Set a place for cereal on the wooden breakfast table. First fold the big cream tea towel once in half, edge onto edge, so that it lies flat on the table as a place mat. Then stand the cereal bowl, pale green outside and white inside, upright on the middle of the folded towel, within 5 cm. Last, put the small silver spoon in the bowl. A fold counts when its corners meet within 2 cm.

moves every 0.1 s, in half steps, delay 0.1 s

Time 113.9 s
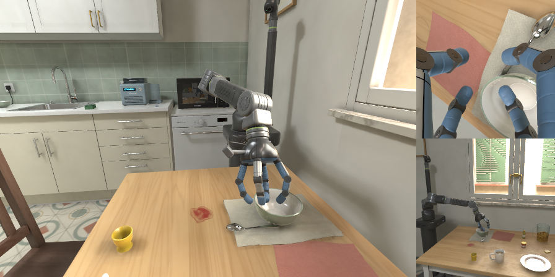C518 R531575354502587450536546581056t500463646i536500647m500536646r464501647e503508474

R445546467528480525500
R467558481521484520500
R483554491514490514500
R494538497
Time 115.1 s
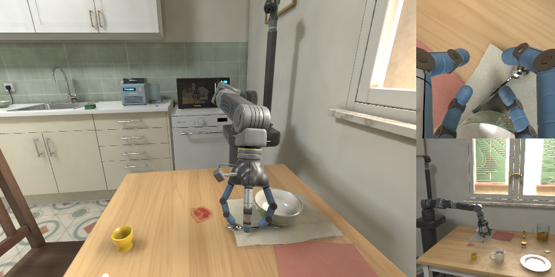C518 R521587350494594467518534592055t500464646i536500647m500536646r465500647e517522461

R498536500
R496534499
R488522500
R479510503
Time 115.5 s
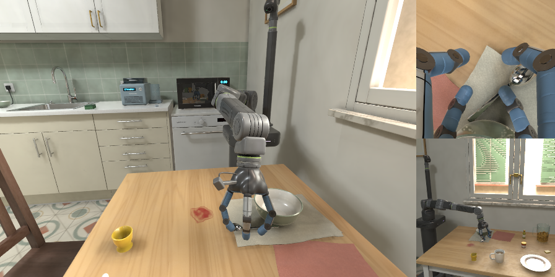C518 R521592350494594467518534592055t500464646i536500647m500536646r465500647e516524461

R473504504
R471502504
R469502503
R465502503
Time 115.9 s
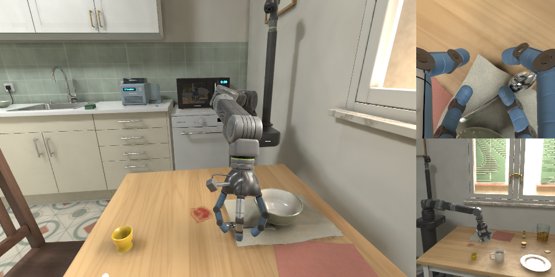C518 R517593350494594467518534592055t500464646i536500647m500535646r465500647e515524462

R461502504
R457502503
R453502505
R453502505
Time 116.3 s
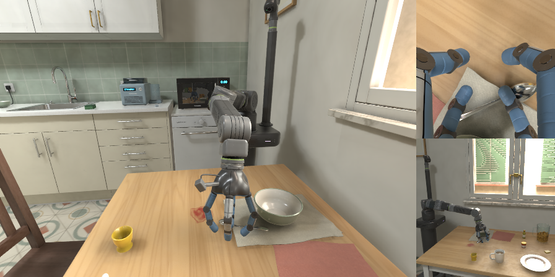C518 R509593351494594467518534592055t500464646i536500647m500535646r465500647e512526463

R450500506
R448500506
R448500510
R451500513
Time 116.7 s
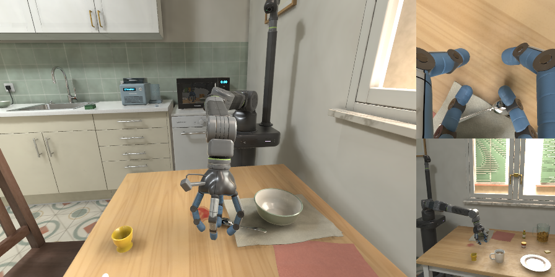C518 R500593352494594467518534592055t500464646i536500647m500535646r465500647e510527464

R452500519
R456500523
R457500530
R460500532
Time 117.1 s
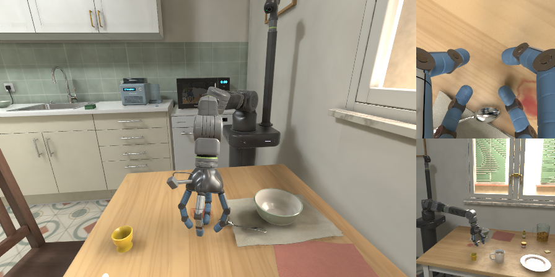C518 R492593356494594467518534592055t500464646i536500647m500535646r465500647e505526467

R466500537
R469500540
R473500542
R477498541
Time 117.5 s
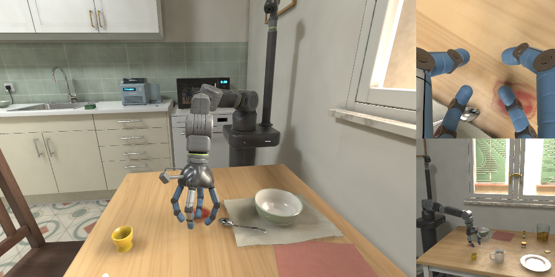C518 R487593362494594467518534592055t500464646i536500647m500535646r465500647e497523474

R482492538
R484486534
R491470521
R494460511
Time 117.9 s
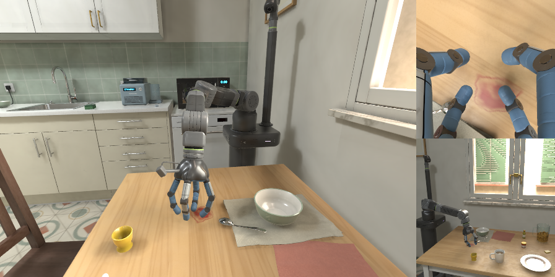C518 R484591368493594467518534592055t500464646i536500647m500535646r465500647e492519480

R500466502
R500480502500500500500
R500494500
R500500500
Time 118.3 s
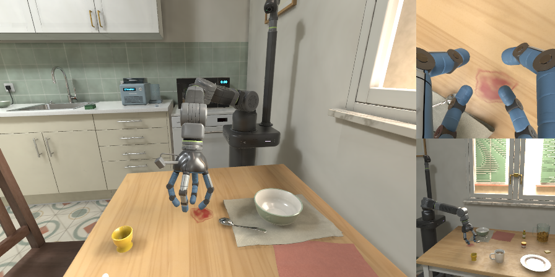C518 R484587369494594467518534592055t500464646i536500647m500535646r465500647e492517480

hold
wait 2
R519500495501492496500t500502500i497500500m500498500r503500500
R538500490504484490500t500508500i491500500m500492500r508500500
R557500483504476486500t500512500i487500500m500489500r512500500
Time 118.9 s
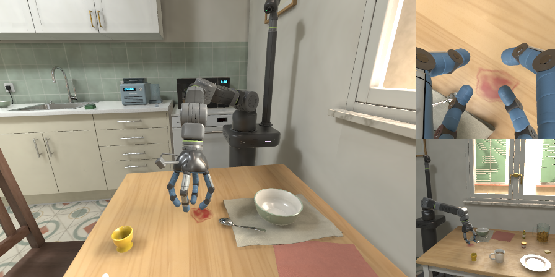C518 R487587368497594467515533593050t500467646i533500647m500533646r467500647e493518480

R566500480504472485500t500512500i487500500m500489500r512500500
R572500479505468483500t500512500i487500499m500488500r512500500
R576500480505468483500t500510500i494500499m500488500r511500500
R576500480505468483500t500505500i494500500m500495500r506500500
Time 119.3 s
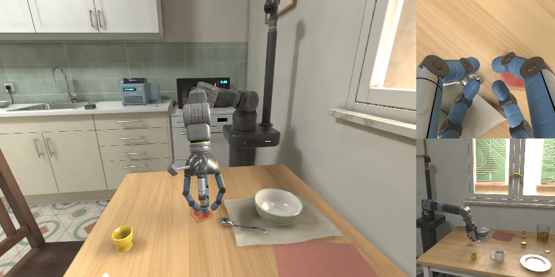C518 R499587364512595470501530595021t500483647i518500647m500519647r481500647e497522474

R576500480505468483500t500503500i496500500m500495500r505500500
R574502479507468483500t500503499i494500498m500495498r506500498
R572502479507468483500t500501500i498500500m500498500r502500500
R559510483504474486500m500499500
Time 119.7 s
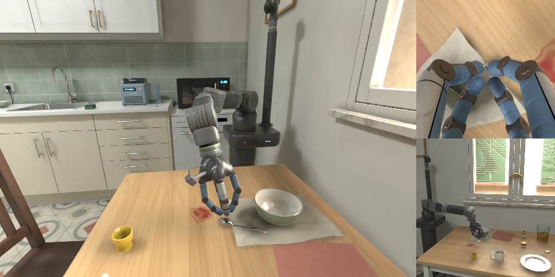C518 R512587361526594477486527595012t500486646i514500646m500514646r487500646e507527466

R544514489504482490500
R523514494501490494500r499500500
hold
hold
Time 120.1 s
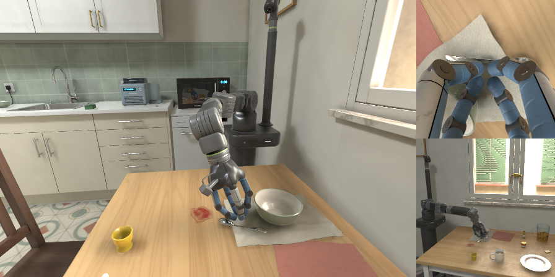C518 R518589360532593481479527594012t500486647i514500647m500514646r486500647e514531462

hold
hold
R498514500
R498526500
R498536500
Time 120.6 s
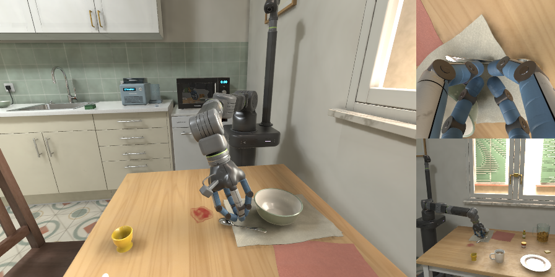C518 R518591360533593481479527594012t500486647i514500647m500514646r486500647e514532462

R498532500
R493522503
R487512508
R482504511
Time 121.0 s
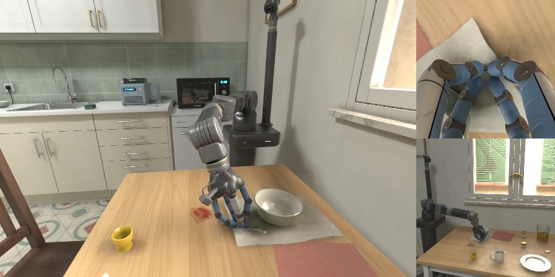C518 R517595360533593481479527594012t500486647i514500647m500514646r486500647e513534462

R480502511
R478500513
R478502513
R475502514
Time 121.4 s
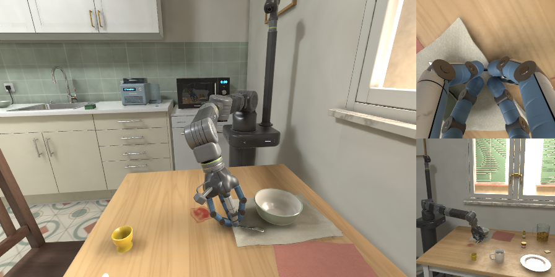C518 R513595362532593481479527594012t500486647i514500647m500514646r486500647e509533464

R473502516
R469502517
R466500521
R464500521
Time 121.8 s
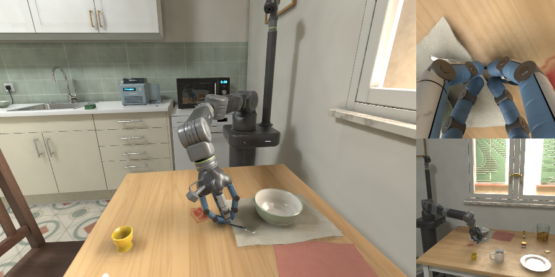C518 R508595365533593481479527594012t500486647i514500647m500514646r486500647e505533467

R462500522
R462500522502500500500
R462500522
R464502523
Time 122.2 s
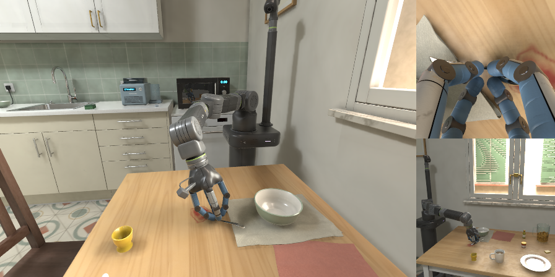C518 R502595369532593481479526594012t500486647i514500647m500514646r486500647e500533470

R462502522
R462500522
R462500520
R464500521
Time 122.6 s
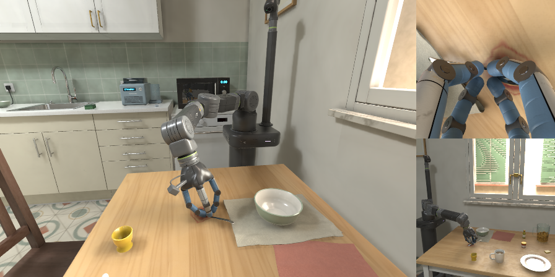C518 R496596372532593481479526594012t500486647i514500647m499514646r486500647e497532472

R467500519
R475500514
hold
hold
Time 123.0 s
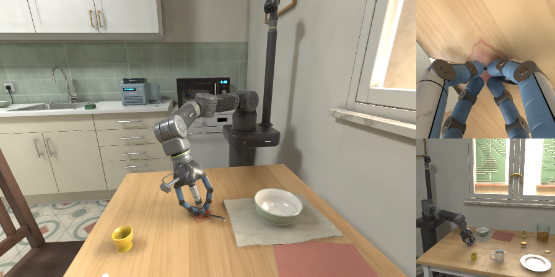C518 R491596375532593481479526594012t500486647i514500647m499514646r486500647e494532475

hold
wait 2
R509500495t500497500i503500500m500503500r497500500
R516500490t500492500i508500500m500509500r492500500
R527500482500502502500t500492500i508500500r492500500
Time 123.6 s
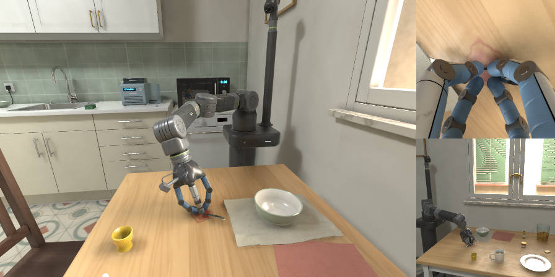C518 R491596375532593481479526594013t500485647i515500647m500514646r486500647e494532475

R534500477500504502500
R543500472501506504500
R545500471501506504500r498500500
R545500473501506504500i501500500r499500500
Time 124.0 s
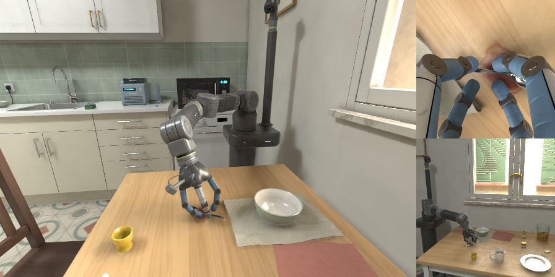C518 R497596371531593481481525595029t500477647i522500647m500523646r478500647e498532472

R540500476
R527500482
hold
R503500496500502500500
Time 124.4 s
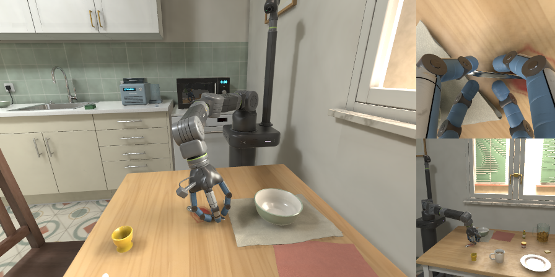C518 R503596367529594481482525595030t500477647i523500647m500523646r477500647e502532469

hold
hold
R500500500
Rt500505500i494500500m500496500r505500500
hold
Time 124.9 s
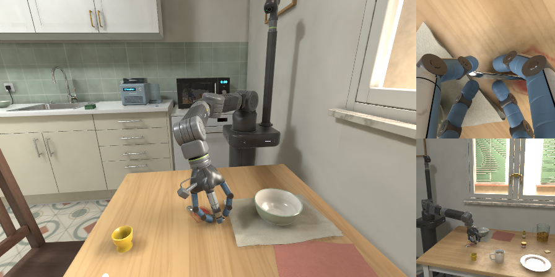C518 R504596367529594481483525595029t500477647i523500647m500523646r477500647e502532469

R500502500t500505500i494500500m500495500r505500500
Rt500505500i494500500m500495500r506500500
Rt500505500i494500500m500495500r506500500
R500500500t500505500i494500500m500495500r506500500
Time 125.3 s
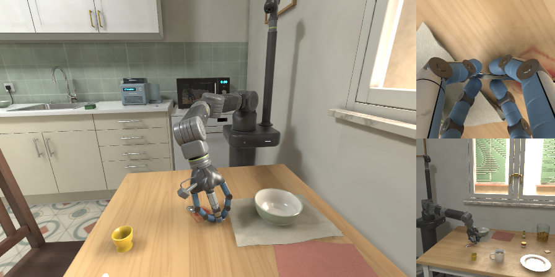C518 R504596367529594481483525595017t500484647i516500647m500517647r483500647e502532469

Rt500500499i498500499m500495500r501500499
Rt500502498i494501496m501495497r505500497
Rt500504498i492501495m501493496r507500496
Rm501495496
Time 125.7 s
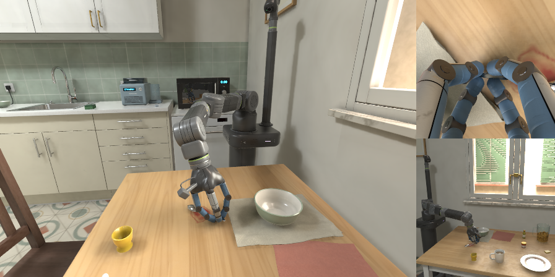C518 R504596367529594481483525595012t500486646i513499647m499514647r487500646e502532469

Rr504499498
hold
Ri495502498m502497499
R500502500
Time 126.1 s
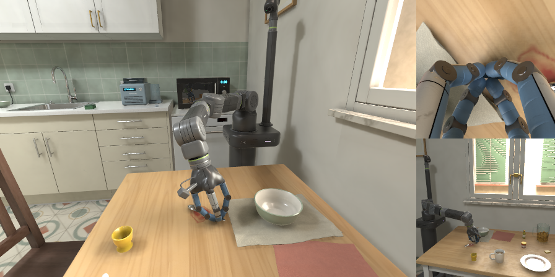C518 R504596367529594481483525595008t500488646i512499646m498513645r488501646e502532469

Rm503498500r504497498
hold
hold
R500492500
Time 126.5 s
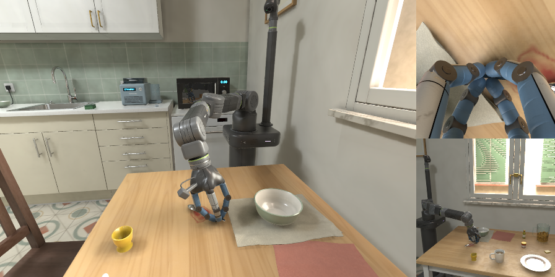C518 R504596367529594481483525595008t500489645i511499646m499512645r489501645e502532469

R500482500i495500498m500496498r503500499
R502472500m500496498
R502472500t500502499
Rr503500499
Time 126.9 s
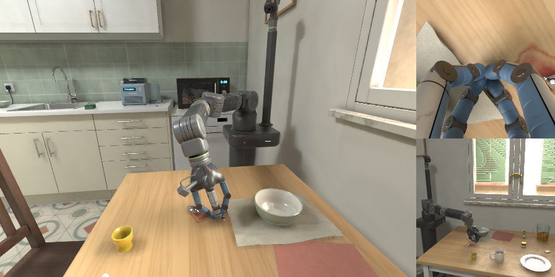C518 R504593367529594481483525595006t500489645i509500645m500512645r491500645e502530469

hold
hold
R500500500t500501500i498500499m500498499r501500500
hold
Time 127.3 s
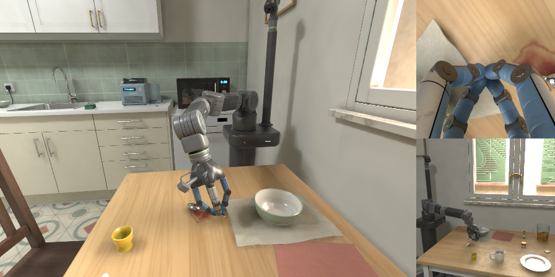C518 R504591367529594481483525595006t500490645i509500645m500512645r491500645e502530469

hold
Ri497500499r502500499
hold
hold
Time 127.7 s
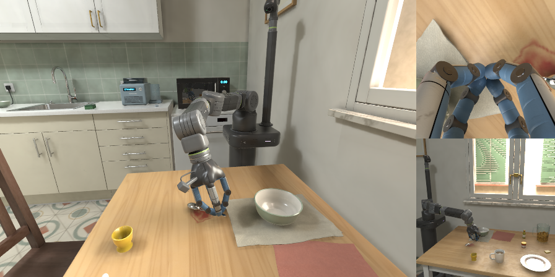C518 R504591367529594481483525595007t500489646i509500646m500512645r491500645e502530469

hold
hold
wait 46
R499500504493500491500
R497500508487500480500t500499500i500500499m501500500r499500500
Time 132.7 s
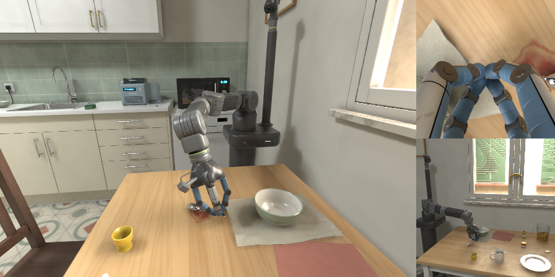C518 R504591367529594481483525595007t500489646i509500646m500512645r491500645e501530470

R494500511484500473500t500493501i507500501m500505501r493500501
R496498510482498471500t500489501i512500501m500510501r487500501
R498498510482498471500t500490500i512500501m500510501r488500501
R496498510482498471500t500494500
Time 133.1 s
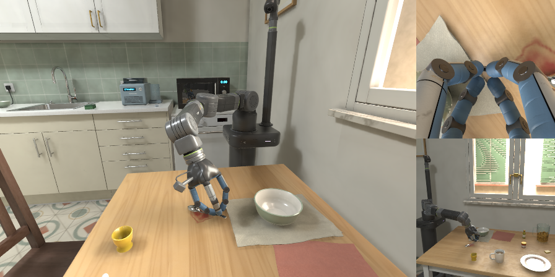C518 R504591368540588474487534593017t500483646i515500646m500516646r485500646e495532475

R499498508487500480500
hold
hold
hold
